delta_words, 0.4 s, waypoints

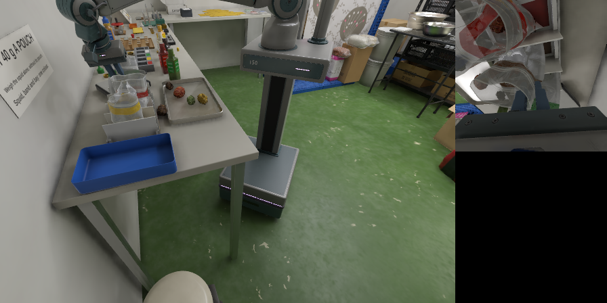R -372 284 705, 2 94 33, -97 9 -21, 13. Base. Camera 1236, 0 66 75, 100 0 0

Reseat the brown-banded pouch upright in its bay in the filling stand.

R up 3 tipaway 1 tipright 1 close 1 B500500500
